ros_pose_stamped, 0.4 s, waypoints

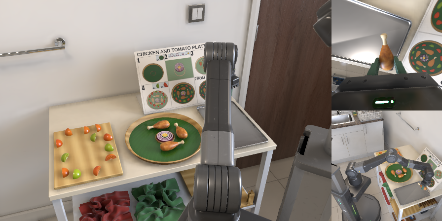R 280 -700 76, 0 -1 -100, 92 -38 0, 40. Base. Camera -109 560 866, 41 -72 -56, -87 -49 -1
pose: {position: {x: 0.2803, y: -0.6995, z: 0.0761}, orientation: {x: 0.831, y: 0.557, z: -0.001, w: 0.003}}
gripper: {position: 0.0401}
base: {forward: 0.0000, left: 0.0000, turn_left: 0.000}

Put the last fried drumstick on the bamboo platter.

pose: {position: {x: 0.3595, y: -0.5543, z: 0.0830}, orientation: {x: 0.672, y: 0.741, z: 0.002, w: 0.000}}
gripper: {position: 0.0364}
